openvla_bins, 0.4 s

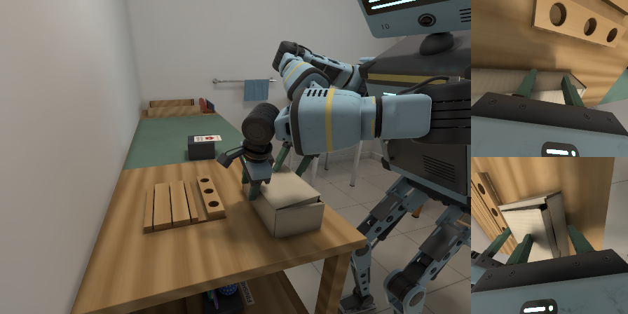R 153 42 673, -42 88 22, 85 31 42, 70. L 36 84 621, -9 74 66, -27 -66 70, 50. Base. Camera 375, 0 -93 -38

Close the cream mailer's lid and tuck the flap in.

130 137 132 128 128 128 162 128 128 128 128 128 128 116 128 128 128
